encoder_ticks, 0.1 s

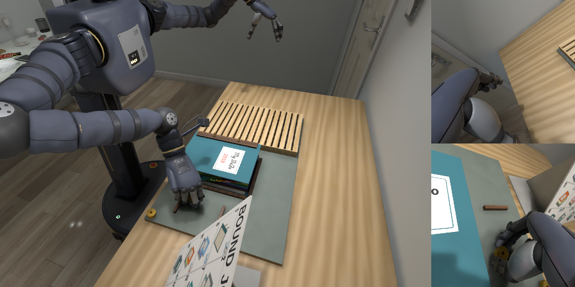R joints 98 69 -123 128 40 -82 115, 444 -349 27, 0 0 -100, 71 -70 0, 14, tips 16 32 124, 23 60 125, 6 62 125, -10 40 64, -21 39 58. L joints 59 62 -30 116 64 -97 37, 514 325 249, 0 0 -100, -100 0 0, 96, tips 15 12 123, 21 -106 124, 4 -106 125, -12 -107 122, -28 -104 102. Torso joints 635. Base. Camera 634 -723 578, -23 72 -65, 96 29 -2
3158,2834,648,3507,2498,1120,3362,14,16,32,124,23,60,125,6,62,125,-10,40,64,-21,39,58,2723,2750,1708,3366,2782,944,2468,96,15,12,123,21,-106,124,4,-106,125,-12,-107,122,-28,-104,102,635,0,0,2048

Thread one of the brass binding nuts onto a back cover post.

3158,2834,649,3507,2498,1120,3362,0,18,57,114,22,47,121,6,48,119,-10,40,61,-20,39,55,2723,2750,1708,3366,2782,944,2468,96,15,12,123,21,-106,124,4,-106,125,-12,-107,122,-28,-104,102,635,0,0,2048
